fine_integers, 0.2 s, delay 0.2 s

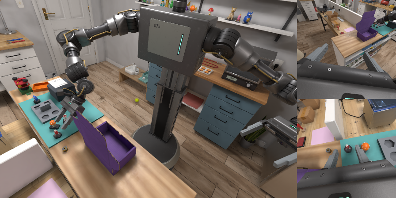R 639 -241 957, 76 -8 -64, -10 -100 1, 53. L 403 494 1154, 68 -60 -42, -71 -68 -17, 110. Base. Camera 816 311 1510, -68 -37 -63, -54 83 9
63912,-24086,95691,28023,-1307,13103,5262,40322,49399,115434,21786,-10712,15056,11000,0,0,0

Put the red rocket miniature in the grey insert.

66567,-24399,93364,28035,-1335,13135,4800,40334,49385,115438,21788,-10714,15056,11000,2,0,-2
